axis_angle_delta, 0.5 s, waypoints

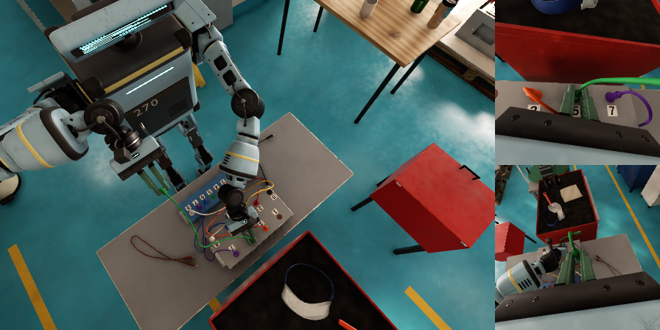R 447 -164 515, 72 0 -70, 1 -100 2, 11. L 662 -33 145, 71 -12 -70, -17 -99 0, 12. Base. Camera 734 -132 1149, -29 26 -92, 63 77 2

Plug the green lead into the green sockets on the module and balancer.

right position: 0.1 0.0 0.0; gripper: 0.0
left position: -0.1 0.0 0.1; rotation: 0.48 0.74 0.47 0.9; gripper: 2.7
base: 0.0 0.0 0.0
